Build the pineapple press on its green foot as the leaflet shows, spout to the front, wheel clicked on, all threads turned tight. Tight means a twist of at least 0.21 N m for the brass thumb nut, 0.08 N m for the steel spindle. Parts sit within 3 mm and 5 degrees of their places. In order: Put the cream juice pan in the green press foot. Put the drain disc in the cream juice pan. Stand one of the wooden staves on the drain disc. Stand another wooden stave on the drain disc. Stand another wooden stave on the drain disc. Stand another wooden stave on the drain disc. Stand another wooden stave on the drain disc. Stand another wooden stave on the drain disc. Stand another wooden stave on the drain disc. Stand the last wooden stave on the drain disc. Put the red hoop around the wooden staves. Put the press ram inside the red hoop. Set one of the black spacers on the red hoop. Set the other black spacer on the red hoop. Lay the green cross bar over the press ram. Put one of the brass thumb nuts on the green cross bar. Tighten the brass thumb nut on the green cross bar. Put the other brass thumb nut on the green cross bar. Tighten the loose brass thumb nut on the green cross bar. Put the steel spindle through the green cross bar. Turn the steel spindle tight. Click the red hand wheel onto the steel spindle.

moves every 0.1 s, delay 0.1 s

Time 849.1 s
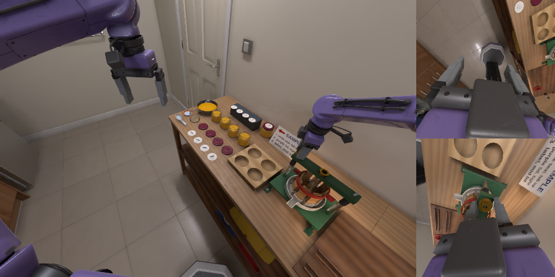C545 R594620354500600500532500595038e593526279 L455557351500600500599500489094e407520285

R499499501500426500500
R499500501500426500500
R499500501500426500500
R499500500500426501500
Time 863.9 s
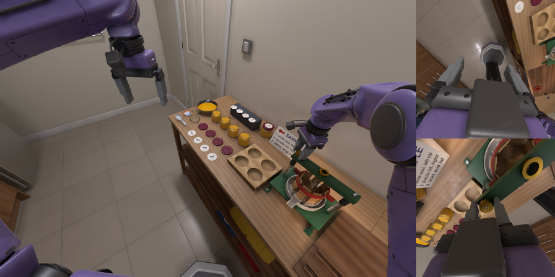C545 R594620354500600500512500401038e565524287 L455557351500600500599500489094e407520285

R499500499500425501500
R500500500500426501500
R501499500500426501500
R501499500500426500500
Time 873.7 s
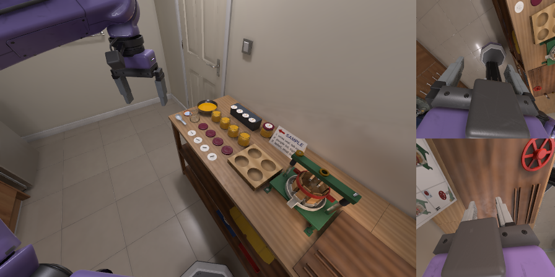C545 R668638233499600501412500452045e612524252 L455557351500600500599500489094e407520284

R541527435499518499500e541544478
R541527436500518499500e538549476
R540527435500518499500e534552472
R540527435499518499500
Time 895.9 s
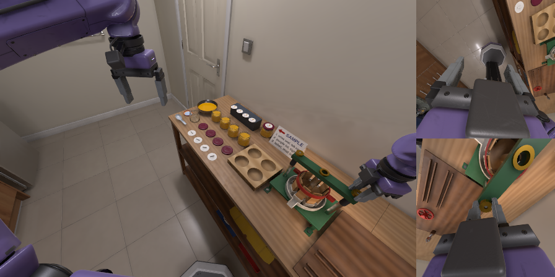C545 R622619310500600500530500595029e586510257 L455557351500600500599500489094e407520284

R500500499499574499500
R500500499500574499500
R500500499500574500500
R499500499500574500500e471510524
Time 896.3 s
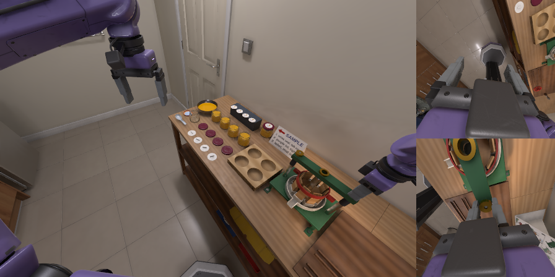C545 R622619310500600500597500525029e573511268 L455557351500600500599500489094e407520284

R499500499500574500500
R499500499499574499500
R499500499499574499500
R499500499500574500500
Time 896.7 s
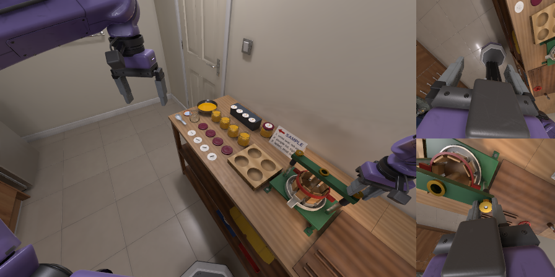C545 R622619310500600500586500449029e565514274 L455557351500600500599500489094e407520284

R499500499500574500500e480514518
R498500499500574500500
R498500499500574500500
R498500499500574499500e490509509
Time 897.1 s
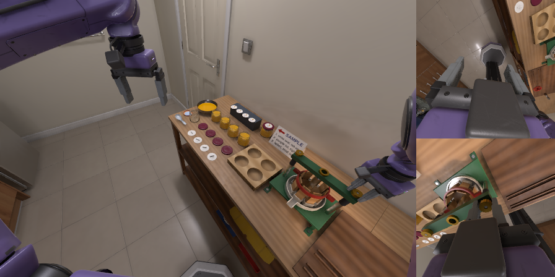C545 R622619310500600500503500400029e557519282 L455557351500600500599500489094e407520284

R498500500500574500500
R498500500500574500500e499502502
R499500500500574500500e500501501
R499500500500574500500e502499499
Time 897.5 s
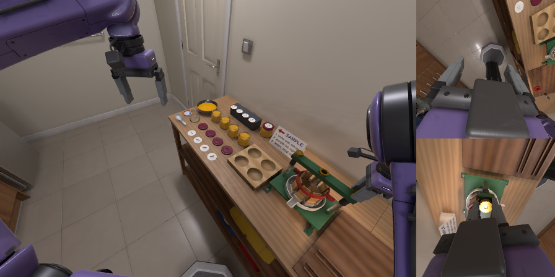C545 R622619310500600500432500427029e555521283 L455557351500600500599500489094e407520285

R499500500500566500500e503498498
R499500500500525500500e509491491
R499500500500477500510
R499500500500441500509
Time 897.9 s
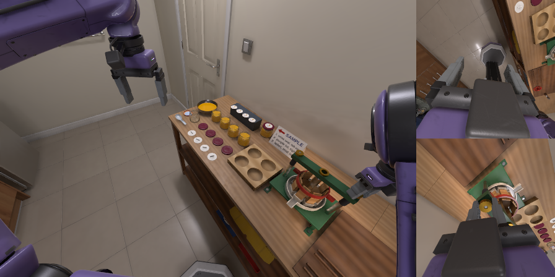C545 R623619310500600499400500493029e557520283 L455557351500600500599500489094e407520285

R499500500500428500500
R500500500500425501500
R500500500500425501500
R501499500500425501500
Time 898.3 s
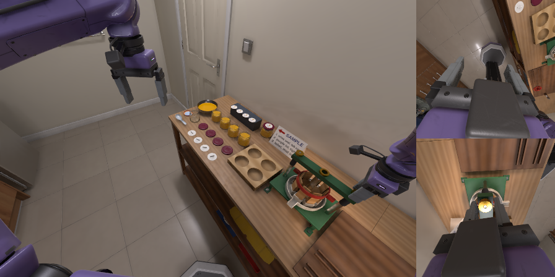C545 R622620310500600500442500419038e566514275 L455557351500600500599500489094e407520285

R500499500500426500500
R500499500500426500500
R500500500500426500500
R500500500500426500500e526495479
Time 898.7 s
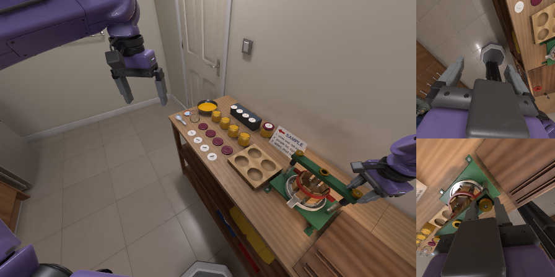C545 R622619310500600500516500401038e572511269 L455557351500600500599500489094e407520285

R500500500500426500500
R500500500499426500500
R500500500499426500500
R500499500500426500500
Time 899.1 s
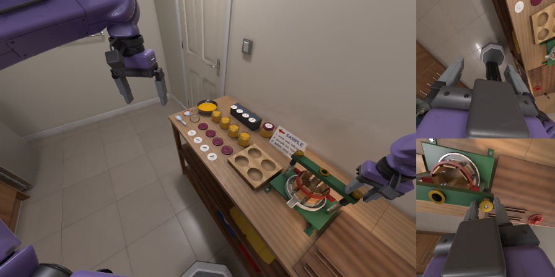C545 R622619310500600500592499462038e585510259 L455557351500600500599500489094e407520285

R500499500500426501500
R500500500500426501500
R500500500500426500500e528508480
R500500500500426500500e514505489
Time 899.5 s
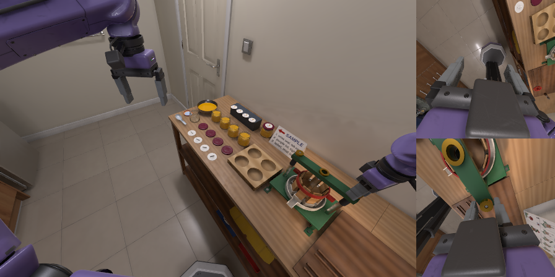C545 R622619310500600500587500549038e596512250 L455557351500600500599500489094e407520285

R500499500500426500500e504501497
R500500500499426500500e501501499
R499499500500426500500e502501498
R500500500500426500500e502501498
